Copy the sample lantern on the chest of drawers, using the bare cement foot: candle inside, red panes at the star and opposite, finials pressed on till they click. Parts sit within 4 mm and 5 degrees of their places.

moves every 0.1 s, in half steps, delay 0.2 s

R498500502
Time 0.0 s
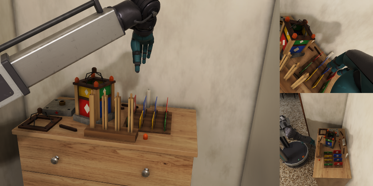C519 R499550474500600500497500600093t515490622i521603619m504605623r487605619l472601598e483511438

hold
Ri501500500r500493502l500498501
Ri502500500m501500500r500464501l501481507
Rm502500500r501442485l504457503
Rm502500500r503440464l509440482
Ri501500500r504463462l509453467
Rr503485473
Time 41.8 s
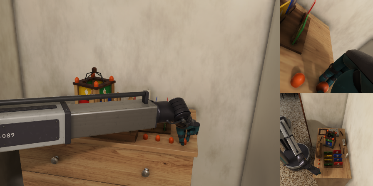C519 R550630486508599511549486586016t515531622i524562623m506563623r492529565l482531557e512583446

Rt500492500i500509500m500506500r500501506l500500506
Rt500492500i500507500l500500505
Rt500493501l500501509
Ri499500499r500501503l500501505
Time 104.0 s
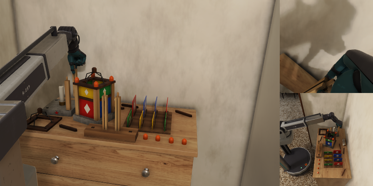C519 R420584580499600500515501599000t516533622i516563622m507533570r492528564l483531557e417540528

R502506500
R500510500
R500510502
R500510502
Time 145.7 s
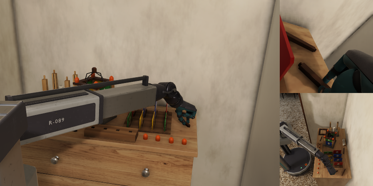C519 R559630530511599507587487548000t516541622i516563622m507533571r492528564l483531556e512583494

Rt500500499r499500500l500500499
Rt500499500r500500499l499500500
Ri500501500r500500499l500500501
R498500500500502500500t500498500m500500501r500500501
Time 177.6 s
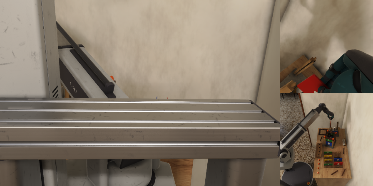C519 R398564555510600498505501600000t516540621i521554620m506553623r492530572l483530564e409523508

R502510502498496498500
R504508501498496498500
R504508501498498498500
R502510502
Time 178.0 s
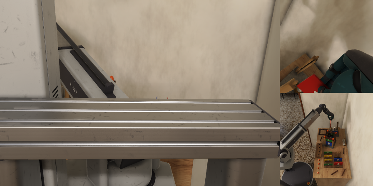C519 R398567555511599497503503600000t516540621i521554620m506553623r492530572l483530564e409525509

R500510502
R501508506
R502504510
R499502508498498500500
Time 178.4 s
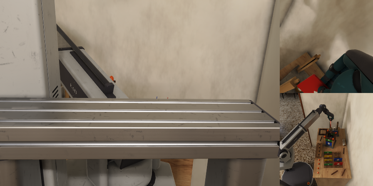C519 R398569555512599496502504600000t516540621i521554620m506553623r492530572l483530564e409526509

R496502503498496500500
R498504500501496504500
R504504499501498508500
R510504498501504508500
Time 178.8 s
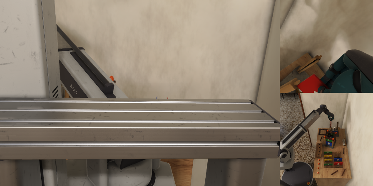C519 R397570556512599496501504600000t516540621i521554620m506553623r492530572l483530564e408527510

R510504498501510506500
R510504498501506506500
R510502500501498506500
R511502502501496504500
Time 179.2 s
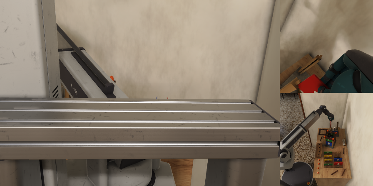C519 R398571555508600497502503600000t516540621i521554620m506553623r492530572l483530564e411528509

hold
hold
hold
R502514500
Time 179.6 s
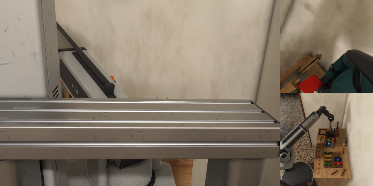C519 R399571555504600497502503600000t516540621i521554620m506553623r492530572l483530564e413529509

R502532502
R502544502
R502552502
R502558502
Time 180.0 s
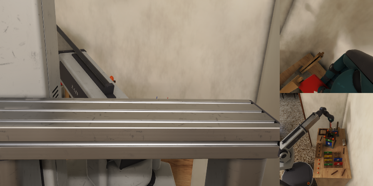C519 R399576555504600497502503600000t516540621i521554620m506553623r492530572l483530564e413531509

R502562502
R502564502
R502562500
R502562502
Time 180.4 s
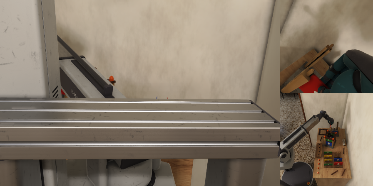C519 R399589555504600497502503600000t516540621i521554620m506553623r492530572l483530564e414542508

R502562502
R502554502
R502542500500498502500
R502524500
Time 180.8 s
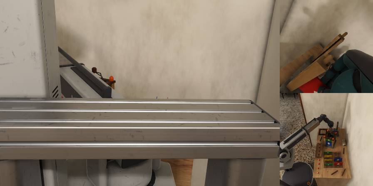C519 R399602555505600497502503600000t516540621i521554620m506553623r492530572l483530564e414554508

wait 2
R502502502t501507498i500497499m500496498
Rt500502499i500499499m500499499r500500499
R502502502t500499500i500501500m500501500r500500499l499500500
Rr499500500l499500500
Rt500499500i500501500m500501500r500500501l501500500
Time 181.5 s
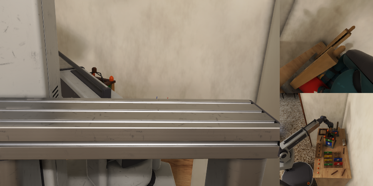C519 R399607555504600497501503600000t516540622i522555620m506553623r492530572l483530564e414559508

Rt500499500i500501500m500501500r500500501l501500500
Rt500497500i500503501m500503500
Rt500497500i500503501m500504500r500500499
Rt500496500i501506501m500506500r500501502l500501503
Rt500497500i501507501m500506500r499501503l499501504
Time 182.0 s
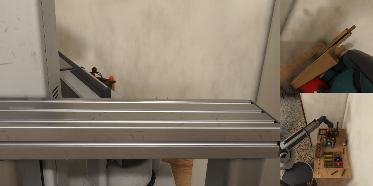C519 R399607555504600497501503600004t516537622i522557621m506555623r492530573l483530563e414559508

R502494502t500497500i501507501m500505500l499501504
R502476502t499494500i501509501m500506500r499501503l500501504
R502460502i501506501
R502450502m500503500
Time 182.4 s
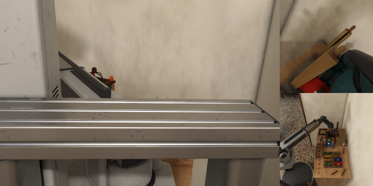C519 R399606555504600497501503600016t516533622i523565622m506562623r491531575l482531567e414559508

R502446502i500499500l500501502
R500444502i500498500
R500446502i500497500
R502446502
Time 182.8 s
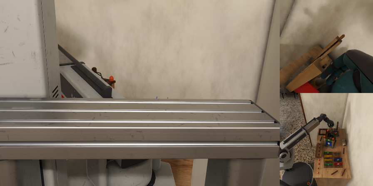C519 R399598555504600497501503600025t515528622i524571623m506567623r491532578l482532569e414550508

R502446502
R502446502
R513446504500504500500
R538450510500514500500
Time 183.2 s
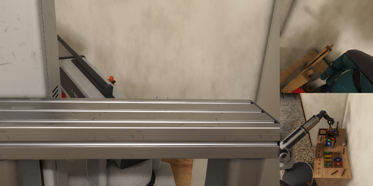C519 R399585555504600497501503600024t515528622i523567623m506567623r491532578l482532570e414540508

R566458517500524500500
R589472521500530500500
R603480523502534500500
R609488522502538500500
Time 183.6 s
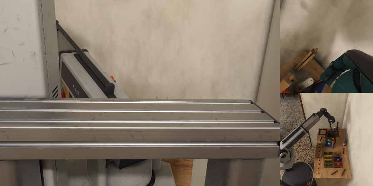C519 R406575557503600497510502599024t515528622i523567623m506567623r491532578l482532570e418532510

R609492522500538498500
R609494520500538498500
R609496518502538500500
R610500513502538498500
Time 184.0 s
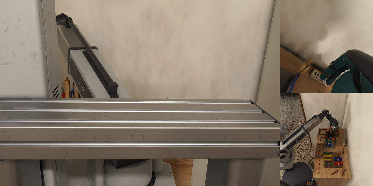C519 R428571561502600497536502593024t515528622i523567623m506567623r491532578l482532570e431529514

R609506510500538498500
R609512508500538498500
R609516506502536500500
R610520501502536498500
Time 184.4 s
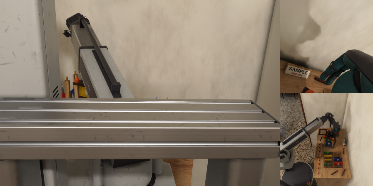C519 R451571564502600497560501580024t515528622i523567623m506567623r491532578l482532570e444529518

R609526497500538498500
R607528496500538498500
R608530493500538500500
R608534491502536500500
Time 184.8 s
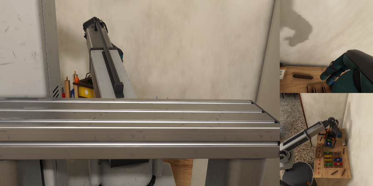C519 R473575564501600498579501561024t515528622i523567623m506567623r491532578l482532570e459533522

R606536490500536498500
R603538488500536498500
R603540488500536498500
R603542486500536500500
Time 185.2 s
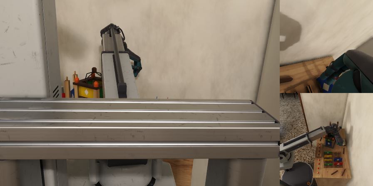C519 R496582562500600498593501537024t515528622i523567623m506567623r491532578l482532570e474539525

R601540485502536500500
R601542485502534498500
R597544483500534498500
R591548484500532500500
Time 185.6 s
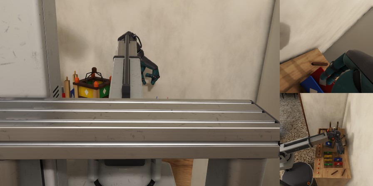C519 R517591559499600499599501511024t515528622i523567623m506567623r491532578l482532570e490546528

R577548487500526500500
R547544492500516498500
R522534498500508498500
R508518501
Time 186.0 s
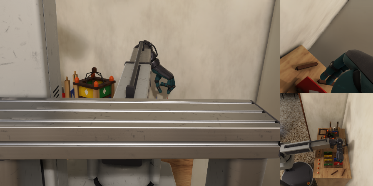C519 R536601555499600499599501489024t515528622i523567623m506567623r491532578l482532570e505555530

hold
R500500500
hold
hold
hold
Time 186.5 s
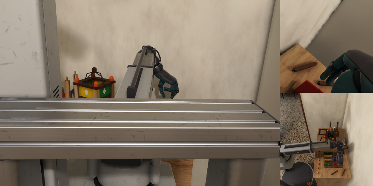C519 R539606555500600499599500485024t515528622i523567623m506567623r491532578l482532570e508559531

R498500502
hold
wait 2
R500514500t500502500i500497500m500497500
R500528500t500504500i500494499m500495500
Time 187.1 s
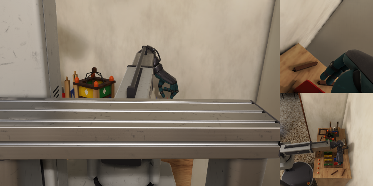C519 R539606555500600499599500485024t515528622i523567623m506567623r491532578l482532570e507559531

R500532502t500504500i500494499m500495500
R500528502t500504500i500495499m500495500
R500516502t500504500i500498500m500495500
Rt500504500m500495500
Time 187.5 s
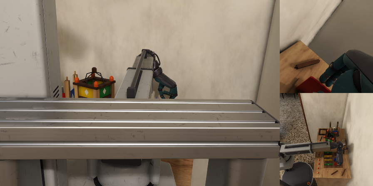C519 R539610555500600499599500485016t515531622i523562622m506562623r491532578l482532570e507562531

R502500500t500504500i500499500m500495500
Rt500504500i500498500m500495500
Rt500504500m500495500
Rt500504500i500498499
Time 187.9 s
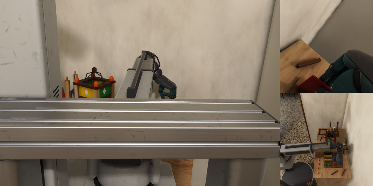C519 R539612555500600499599500485006t515536622i523560622m506556623r491532578l482532570e507564531

Rt500499500i500496499m500499500
Ri500499500m500500499
R500502502i500502501
Ri500501501
